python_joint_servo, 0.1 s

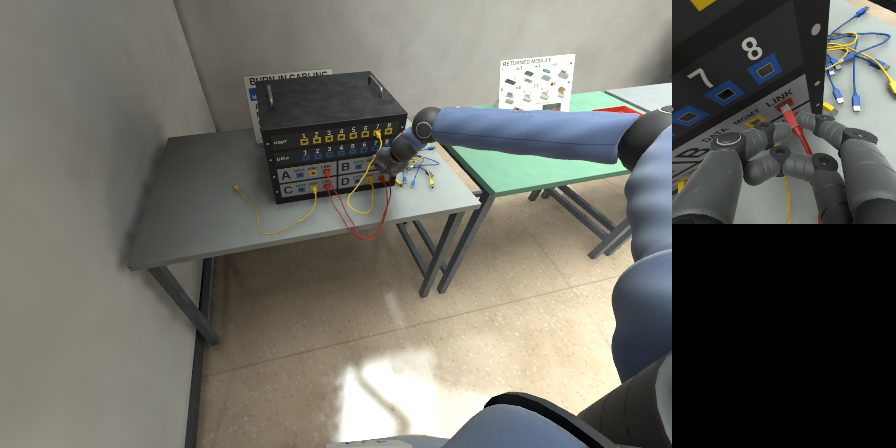R joints 83 55 -99 96 -43 -35 -116, 966 -409 935, 67 -8 -74, -45 -83 -32, 0, tips 0 -1 170, 15 25 177, -15 -24 120. Torso joints 758. Base. Head -14 46. Camera 135 -27 1574, 67 -16 -73, -24 -97 0
arm.servo_j([1.456, 0.957, -1.721, 1.678, -0.755, -0.605, -2.028])
arm.gripper.move(0.000)
arm.move_thumb(0.000, -0.001, 0.170)
arm.move_index(0.015, 0.025, 0.177)
arm.move_middle(-0.015, -0.024, 0.120)
torso.move(0.758)
base.move(0.000, 0.000, 0.000)
head.move(-0.239, 0.806)

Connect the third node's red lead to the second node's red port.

arm.servo_j([1.454, 0.960, -1.716, 1.672, -0.742, -0.588, -2.032])
arm.move_thumb(0.000, 0.016, 0.159)
arm.move_index(0.015, 0.001, 0.167)
arm.move_middle(-0.015, -0.025, 0.119)
head.move(-0.238, 0.806)
